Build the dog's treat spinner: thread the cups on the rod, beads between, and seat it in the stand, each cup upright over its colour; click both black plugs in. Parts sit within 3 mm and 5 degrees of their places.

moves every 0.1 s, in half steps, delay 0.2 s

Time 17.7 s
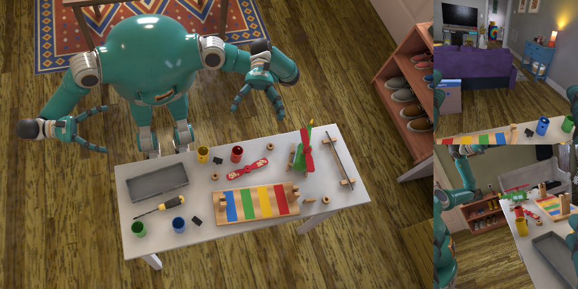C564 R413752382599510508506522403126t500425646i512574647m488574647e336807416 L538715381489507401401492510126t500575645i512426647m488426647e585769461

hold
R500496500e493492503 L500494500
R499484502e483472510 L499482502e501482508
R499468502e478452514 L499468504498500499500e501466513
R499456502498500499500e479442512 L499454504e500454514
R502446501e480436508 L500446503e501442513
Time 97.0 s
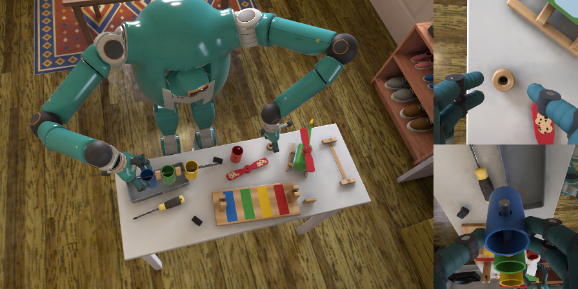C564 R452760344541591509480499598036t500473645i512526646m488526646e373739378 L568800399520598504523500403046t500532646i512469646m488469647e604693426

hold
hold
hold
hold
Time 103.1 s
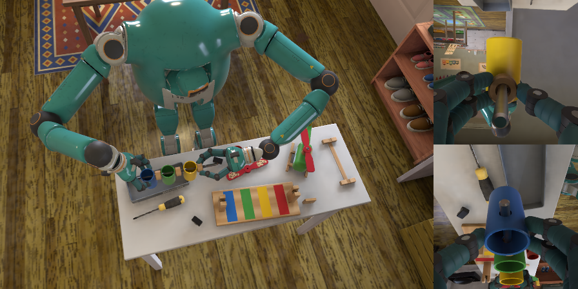C564 R452760344541591509480499598036t500473645i512527646m488526646e373739378 L497764356404519479522500402021t500518645i512479646m488481646e602728420

Lt500500499i500501500m500501500
Lt500501500i500498500m500498500
Lt500502500i500497500m500497500
Lt500503500i500496500m500496500
Lt500509500i500493500m500493500
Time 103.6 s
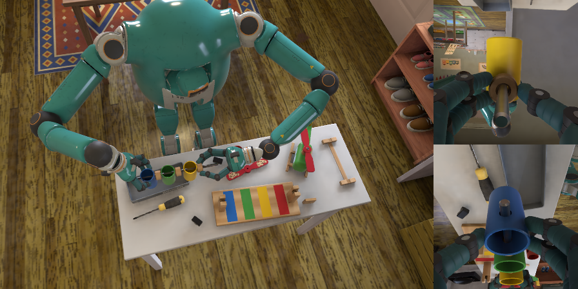C564 R452760344541591509480499598036t500473645i512527646m488526646e373739378 L497764356404519479522500402025t500520645i512478647m488479647e602728420

Li500495500
Li500497500
hold
hold
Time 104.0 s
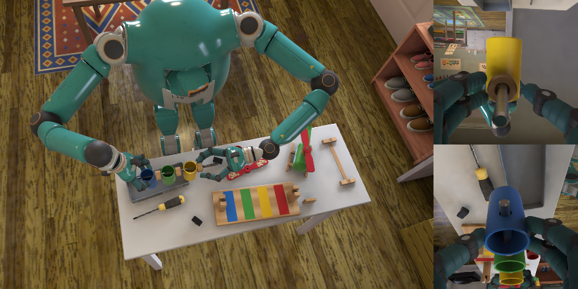C564 R452760344541591509480499598036t500473645i512527646m488526646e373739378 L497764356404519479522500402039t500528645i512472647m488473647e602728420

hold
hold
L513500502
L528502505
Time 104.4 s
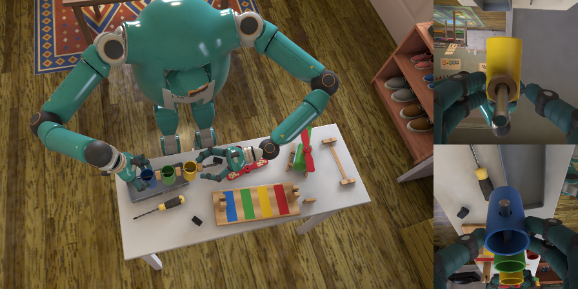C564 R452760344541591509480499598036t500473645i512527646m488526646e373739378 L497764356404519479522500402041t500529645i512472647m488472647e602728420

R498500499 L548502512498500499500
R492500497 L564504517498502496500
R479498495501500496500 L571508521493510490500
R466498493502500494500 L567510523487520481500t500505500i500496500m500495500
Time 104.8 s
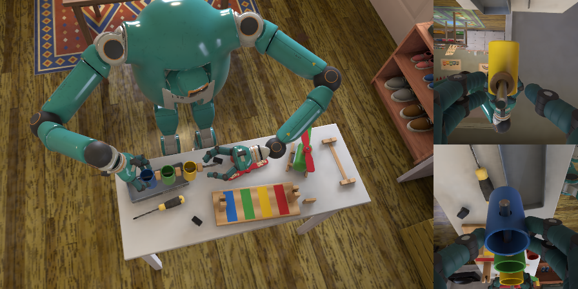C564 R452760344541591509480499598036t500473645i512526646m488526646e373739378 L505765357404520479522499402041t500529645i512472647m488472647e605728423

R454498489503498492500 L553514523479530470500t500511500i500489500m500489500
R449498488501498491500 L535516523473538461500i500490500
R459500488500500493500 L521518522470544456500
R473500493 L514518522469550454500e480446466
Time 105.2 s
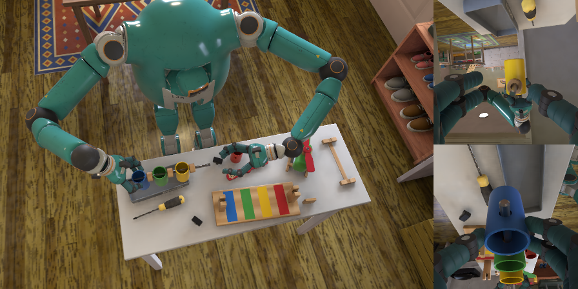C564 R444760342544589511479499598036t500473645i512527646m488526646e369739382 L518768362406534492503485401053t500536645i512466647m488466647e608721428

R488500496501500498500 L511520523471554455500e473450459
R496498499 L511518523471558457500
L511520523476562461500
L511520523481566464500
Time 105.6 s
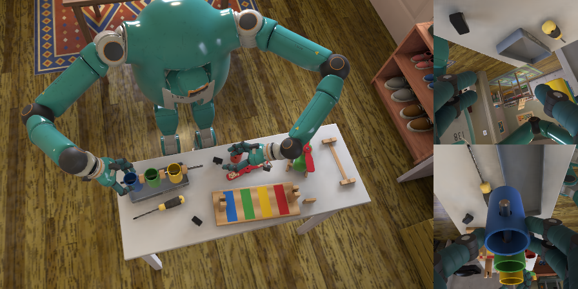C564 R439760341546588511479499598036t500473645i512527646m488526646e365738385 L522773368424563513459468415062t500540645i512461647m488461647e604711421

L510522524487568466500
L508522523490570469500
L508522523493572473500e446486449
L507522525499572474500e443488449
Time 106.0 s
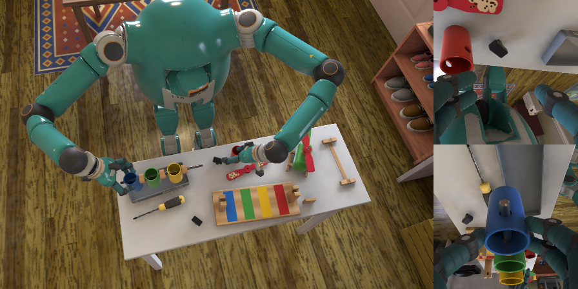C564 R439760341546588511479499598036t500473645i512527646m488526646e365738385 L525778374455583534417475451062t500540645i512461647m488461647e596706412

L509522526506572477500e437498450
L507524525511572478500
L506518519510564483500
L506520519510554485500
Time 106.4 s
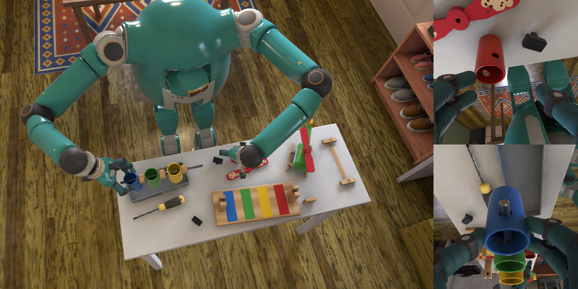C564 R439760341546588511479499598036t500473645i512527646m488526646e365738385 L528783380494587549400491504062t500540645i512461647m488461647e584704401

L504514515508538489500
L503508510503524492500
L502504504501512496500
hold
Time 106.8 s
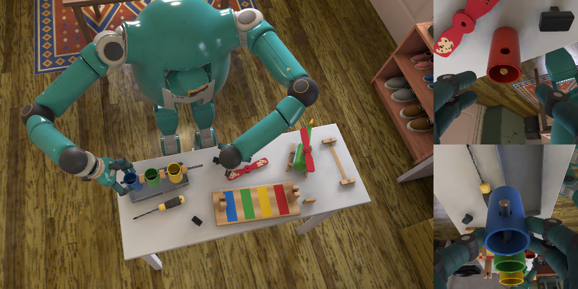C564 R439760341546588511479499598036t500473645i512527646m488526646e365738385 L530786383521583551408499538062t500540645i512461647m488461647e573706394

hold
hold
L500506503500498500500
L501514506500496500500
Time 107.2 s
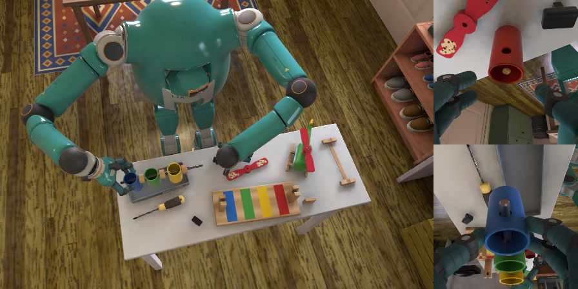C564 R439760341546588511479499598036t500473645i512527646m488526646e365738385 L530787383523583551409500542062t500540645i512461647m488461647e572706393

L503526507500494500500
L503536510t500497500i500503500m500503500
L505538511500496500500t500494500i500504500m500504500
L503534510t500497500i500503500m500503500
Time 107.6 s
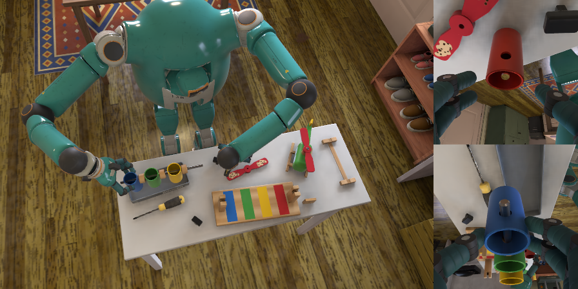C564 R439760341546588511479499598036t500473645i512527646m488526646e365738385 L531791384522583551408500539062t500540645i512461647m488461647e573708393

L504526505t500495500i500505500m500505500
L502516504t500495500i500505500m500505500
L500508503i500505500m500505500
Lt500495500i500505500m500505500
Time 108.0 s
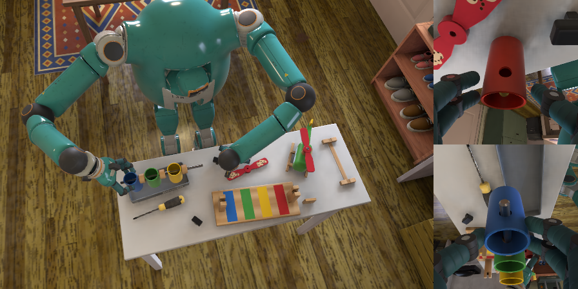C564 R439760341546588511479499598036t500473645i512527646m488526646e365738385 L531797386521583552407500538052t500535645i512466647m488466647e573713393

Lt500495500i500505500m500505500
Lt500495500i500505500m500505500
Lt500501500i500501500m500505500
Lt500496499i500504499m500503499
Lt500487496i500510497m500509497
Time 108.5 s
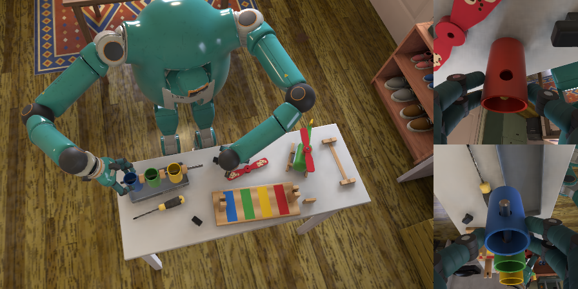C564 R439760341546588511479499598036t500473645i512527646m488526646e365738385 L531798387521583552407500538041t500529646i512471647m488472647e573713394

Lt500478493i500515496m500514496
Lt500477492i500516495m500515495
L498490499500498500500i500517496m500516496
L498480496497494500500
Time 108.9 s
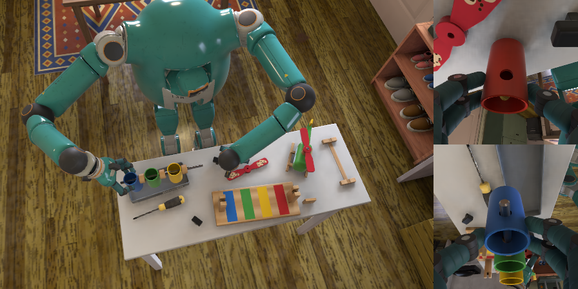C564 R439760341546588511479499598036t500473645i512527646m488526646e365738385 L531798386521583552407500538038t500528645i512472646m488473646e573713394

L496468492493484500500t500479493e509470504
L492458487490470497500i500517495
L485454480483452496500
L480454473476436495500
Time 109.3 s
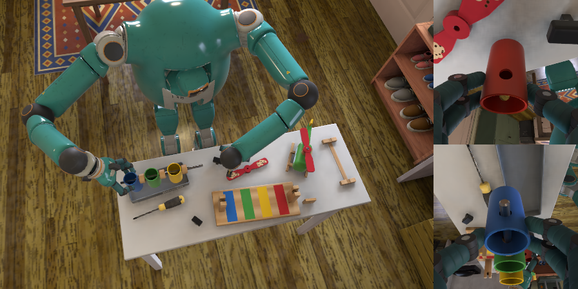C564 R439760341546588511479499598036t500473645i512527646m488526646e365738385 L530793385517585550404502529038t500527645i512472647m488473646e574710394

L478458472475428494500
L477458471476428495500
L477458471481426499500e523462523
L477458471485424504500e523462526
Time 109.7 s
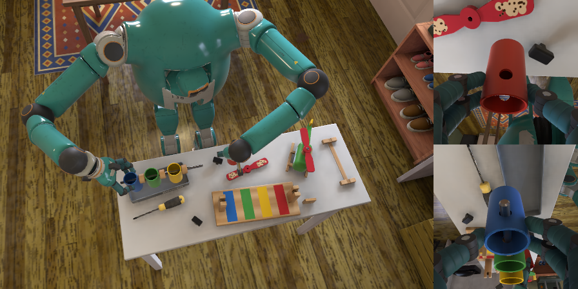C564 R439760341546588511479499598036t500473645i512527646m488526646e365738385 L526784379499592539402507481038t500527645i512472646m488473646e580702398

L477460471488422506500
L477460471491422509500
L477460471495424511500
L477460471498424513500
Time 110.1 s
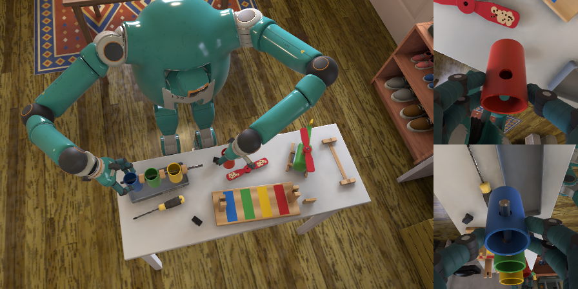C564 R439760341546588511479499598036t500473645i512527646m488526646e365738385 L520775372479595523429501430038t500527645i512472646m488473646e585694404

L477460471502424518500
L477460471507426522500e516476526
L480462473507432522500e513476524
L481466474505438521500
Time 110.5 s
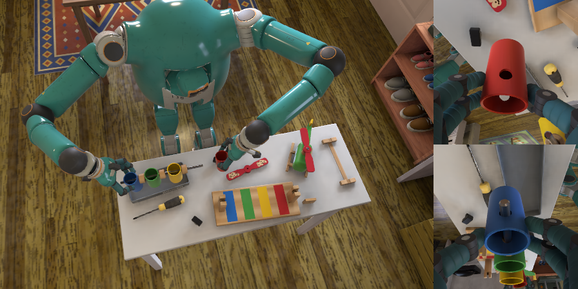C564 R439760341546588511479499598036t500473645i512527646m488526646e365738385 L514766365460592505479496402038t500527645i512472646m488473646e590689410

L484476484506452516500
L489482487505468511500
L495492494501486506500
hold
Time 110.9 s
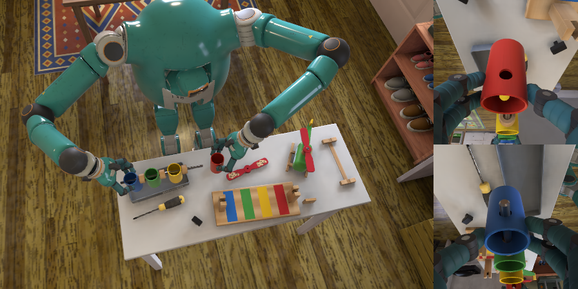C564 R439760341546588511479499598036t500473645i512527646m488526646e365738385 L510759360449586490520501402038t500527645i512472646m488473646e592685414

hold
L496502499501500498500
L488504496502500497500
L477506494502502494500
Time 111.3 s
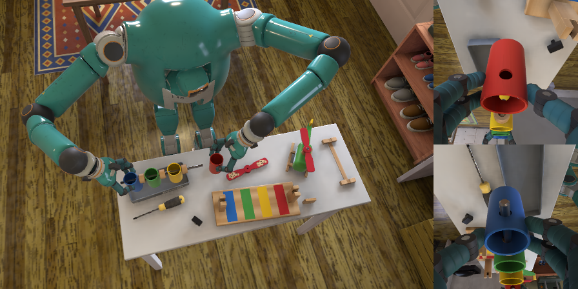C564 R439760341546588511479499598036t500473645i512527646m488526646e365738385 L509759360449585488524501403038t500527645i512472646m488473646e592684414

L473506493502502494500
L469504492
L469502492501500498500
L469500492
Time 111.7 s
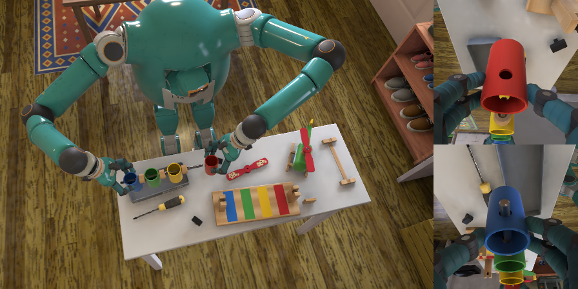C564 R439760341546588511479499598036t500473645i512527646m488526646e365738385 L504760359452587490523502403038t500527645i512472646m488473646e588684410

L469500492
L467500491
L466500493
L466500493
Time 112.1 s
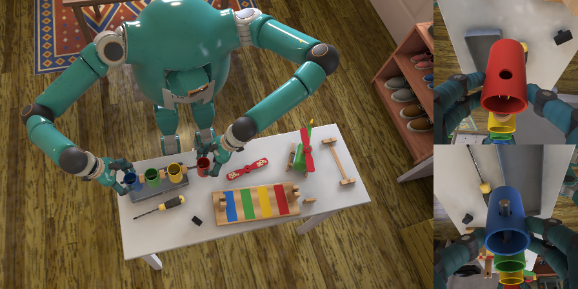C564 R439760341546588511479499598036t500473645i512527646m488526646e365738385 L498760357452587491523502403038t500527645i512472646m488473646e582683406

L469500492
L475500494
L483500496
L491500499
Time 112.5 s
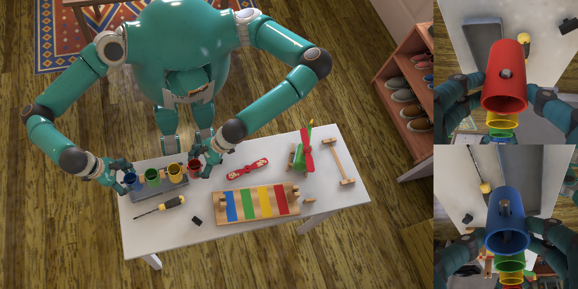C564 R439760341546588511479499598036t500473645i512527646m488526646e365738385 L491761355452587491523502403038t500527645i512472646m488473646e576683402

Rm500470485
hold
hold
R509498501 L510500500
R519498501 L522500501500502500500
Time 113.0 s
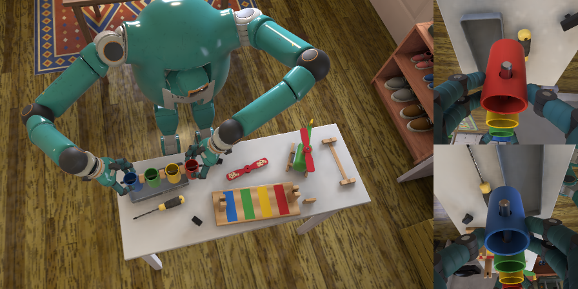C564 R439760341546588511479499598036t500473645i512526646m488526646e365738385 L489761355452587491523502403038t500527645i512472646m488473646e575683401

R533498502 L538500502
R546498504501502498500 L550500502
R563498505 L566500503500502500500
R575498505500502497500 L579500503e552508537
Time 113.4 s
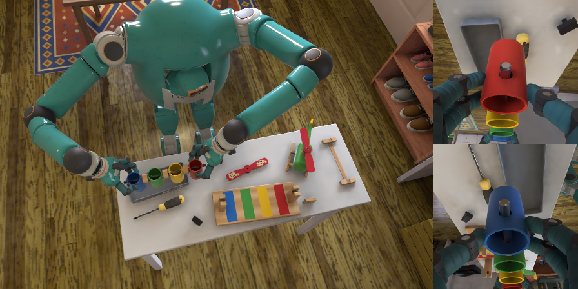C564 R443760341546588511479499598036t500473645i512526646m488526646e368739383 L493761355452587491522502402038t500527645i512472646m488473646e578684402

R583498505498502499500 L588502504500502500500e553508543
R589496507500502500500 L591502503
R591496506501504498500 L592500502500504500500
R590498505 L592502502502504501500
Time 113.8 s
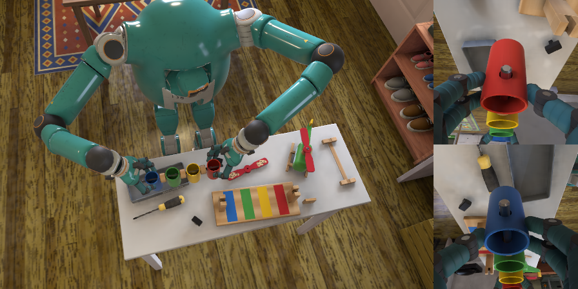C564 R458760342546588510481499598036t500473645i512526646m488526646e377741376 L510761355452587492521502402038t500527645i512472646m488473646e589686410

R589498507 L592502502
R589498507498502499500 L592502502500502500500
R591500506498504499500 L594504503
R590502505 L591506503500502500500
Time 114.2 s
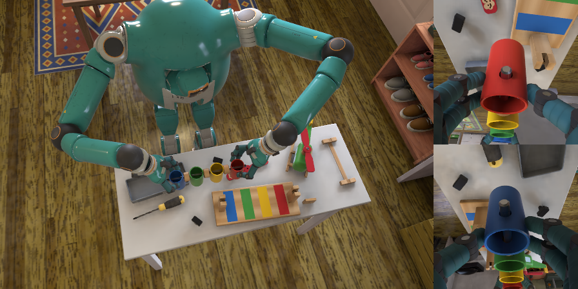C564 R478760343546588510482499598036t500473645i512526646m488526646e392742368 L530761355451587493519502402038t500527645i512472646m488473646e599690420

R587508506500502500500 L589512502500504500500
R587512506500504500500 L589516502e517512524
R587518506500504500500 L586522503500502500500e515512520
R580524505499502502500 L579528503502502501500e511516513
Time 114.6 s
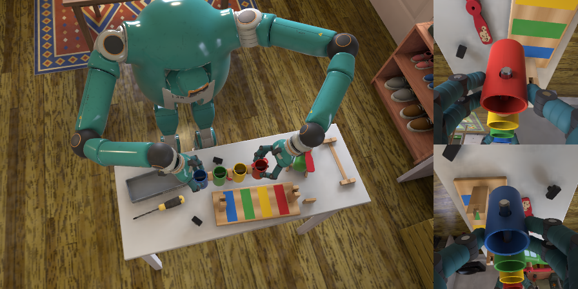C564 R498761344545589508484499599036t500473645i512526646m488526646e408741364 L549763356450586493517502401038t500527645i512472646m488473646e605694427

R567532506498502506500 L569536500502502501500
R555532502498502506500 L554536500499502502500
R539540503498502506500 L539544501
R527540504497502508500 L527544500498502499500
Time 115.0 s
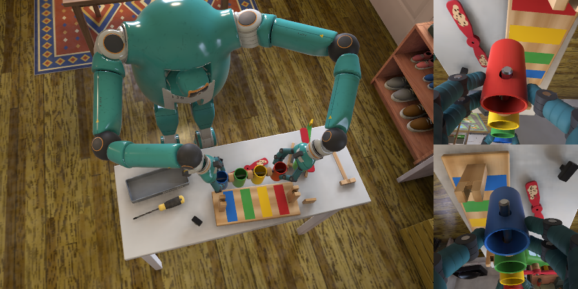C564 R515766346542591507486499599036t500473645i512526646m488526646e424741362 L567768356449586494515503401038t500527645i512472646m488473646e608697430

R514534500499502509500 L513538499
R507530500498502506500 L504530501
R502522501498502503500 L503522500
R499514502 L500514500
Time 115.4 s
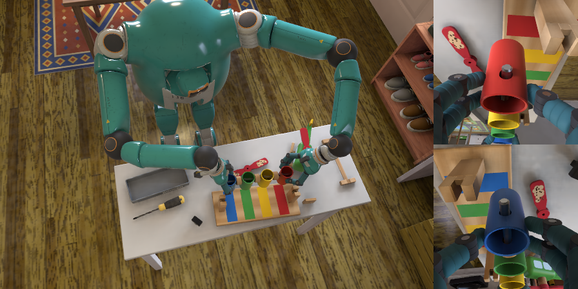C564 R522775346535593505487499599036t500473645i512526646m488526646e432742363 L573778356449586494514502401038t500527645i512472646m488473646e608702430

L498506499
R498500499502500501500
hold
hold
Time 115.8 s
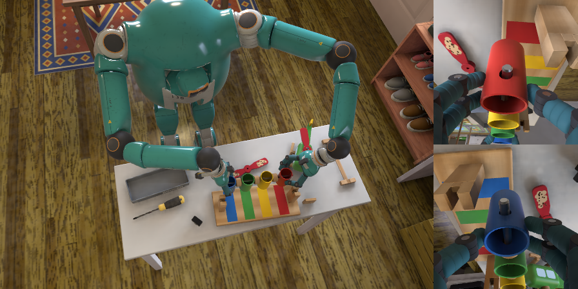C564 R522779346534594504488500599036t500473645i512526646m488526645e433743364 L573781356449586494514502401038t500527645i512472646m488473646e608704429

R502500497 L500500497502502501500
R505500493499500502500i500475492m500471487 L501500491
R508500486499500504500 L503498482
R510500483498500506500 L502498477501502498500
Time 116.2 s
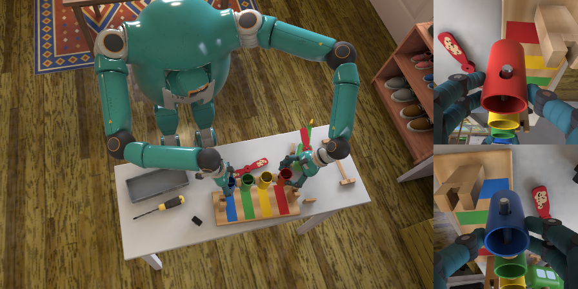C564 R522779346533594505488499599036t500473645i512526646m488526645e433742364 L573781355449586495513502401038t500527645i512472646m488473646e608704428

R511502478499498504500 L503500472
R510502473499498504500 L503500468501500498500
R507502466 L504500466
R507502466 L504502463
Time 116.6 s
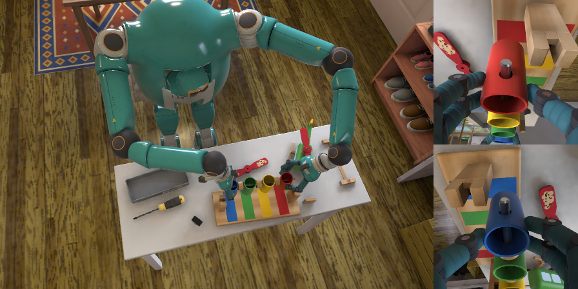C564 R524779342529596505487499599036t500473645i512526646m488526645e438740364 L574781351449586496512503401038t500527645i512472646m488473646e605706424

R505506469 L505506469
R503508475 L502510477
R502512487 L502514487
R501518496 L501518496
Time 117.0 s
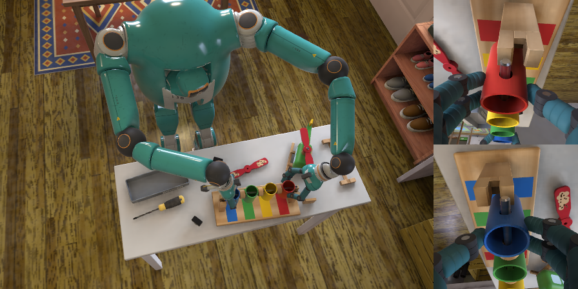C564 R525780335528596505487499599036t500473645i512526646m488526645e442737364 L575782343449586497512504401038t500527645i512472646m488473646e601709417

R500520500 L500518500
R499518502 L500518500
R499516502 L500518500
R498516499 L500516500
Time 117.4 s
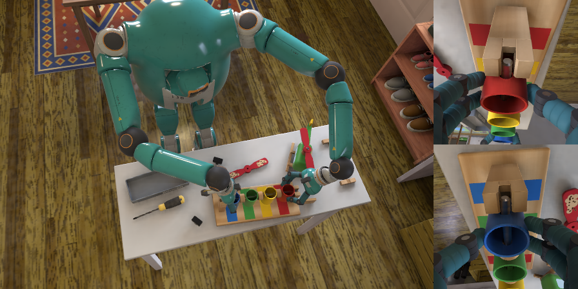C564 R525784333528596505487499599036t500473645i512526646m488526645e443738365 L575786341449586497512503401038t500527645i512472646m488473646e600712415

R498512499 L500512500
R500508500 L500508500
hold
hold
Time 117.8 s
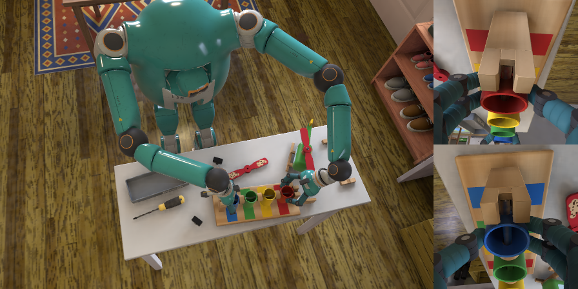C564 R525788333528596505487499599036t500473645i512526646m488526645e443740365 L575789341449586497512503401038t500527645i512472646m488473646e599714414

R500502500
hold
hold
R500498500
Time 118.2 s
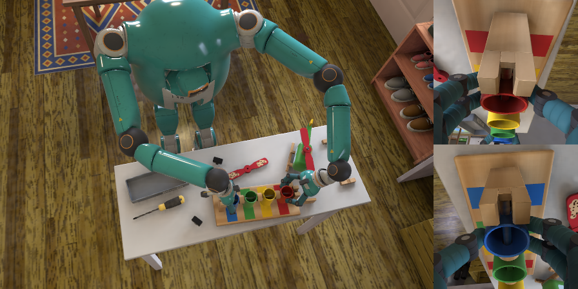C564 R525788333528596505487499599036t500473645i512526646m488526645e443740365 L575790341449586496512503401038t500527645i512472646m488473646e599714414

hold
hold
L502500501
hold
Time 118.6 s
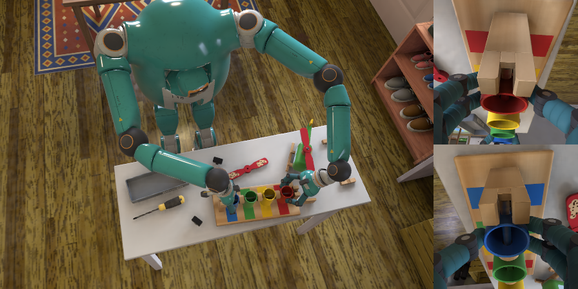C564 R525788333528596505487499599036t500473645i512526646m488526645e443740365 L575790341449586496512503401038t500527645i512472646m488473646e599714414

hold
L500500500
hold
Rt500532486m500473489 Lt500480494
R500500500t500516495i500488497m500486496 Lt500490498i500508498m500508498
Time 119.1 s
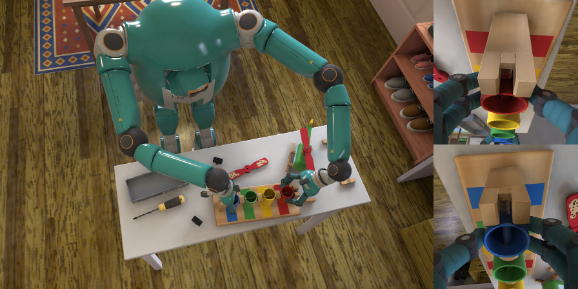C564 R525788333528596505487499599036t500473645i512526646m488526645e443740365 L575790341449586496512503401038t500527645i512472646m488473646e599714414

Rt500499500i500500501m500500501 Lt500501500i500499500m500500501
Rt500498500i500502500m500501500 Lt500501500i500498500m500498500
Rt500498500i500503500m500502500 Lt500502500i500497500m500497500
Rt500497500i500504500m500503500 Lt500503500i500496500m500496500
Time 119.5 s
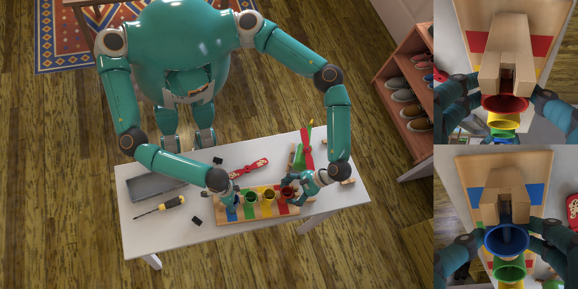C564 R525788333528596505487499599039t500471645i512527647m488527646e443740365 L575790341449586496512503401041t500529645i512471647m488473647e599714414

Rt500491500i500509500m500509500 Lt500509500i500492500m500490500
Rt500491500i500510500m500511500 Lt500509500m500492500
Ri500507500m500507500 Lt500506500
Ri500503500
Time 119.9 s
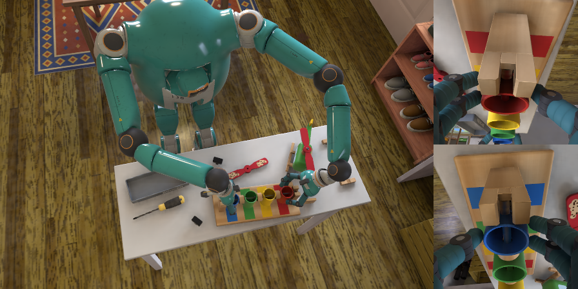C564 R525788333528596505487499599051t500465645i512533647m488533646e443740365 L575790341449586497512503401052t500535645i512466647m488466647e599714414

Rt500499500
Lm500499500
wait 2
R500494500 L500492500
R498484499 L504482501
R492470497502508501500 L513466502
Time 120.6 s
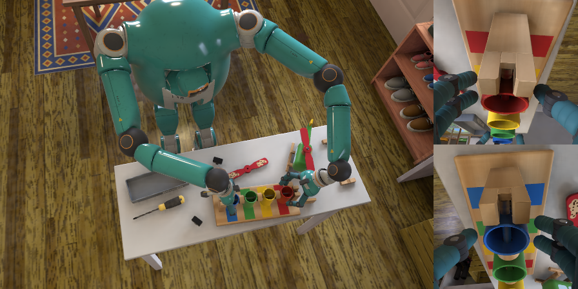C564 R525788333528596505487499599060t500461645i512538647m488538646e443740365 L575790341449586497512503401060t500539645i512462647m488462647e599714414

R486462495505516503500 L521454505
R475460490511530505500t500506499i500495499m500496500 L530446507
R467462484515546506500t500502500i500498500m500498501 L535450510
R459470478520562507500t500509499i500493499m500493500 L533462509
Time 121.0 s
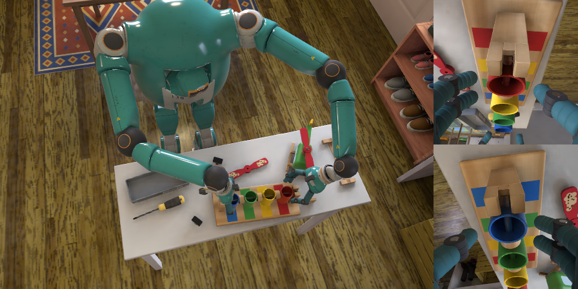C564 R523781333527596505496496600060t500461645i512538647m488538646e442737364 L578782342449586496512503401060t500539645i512462647m488462647e600711416

R453480476523570509500t500499500i500501500m500500501 L525474506
R450490474525574510500i500501500m500501500 L513488502
R448496473522574511500 L504496501
R450502474521574512500
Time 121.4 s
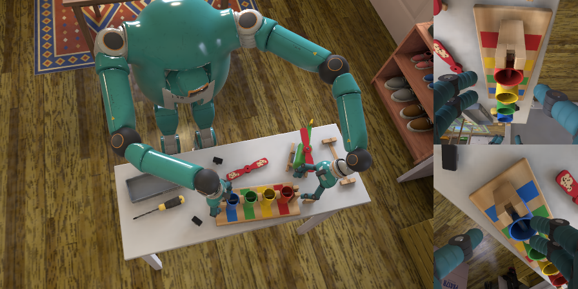C564 R514775328524597507542483589051t500466645i512534646m488534647e438735362 L585774344449586496512503401060t500539645i512462647m488462647e602707418

R451508475521574512500
R459520478521576512500
R466532483520576514500
R473542486517574514500
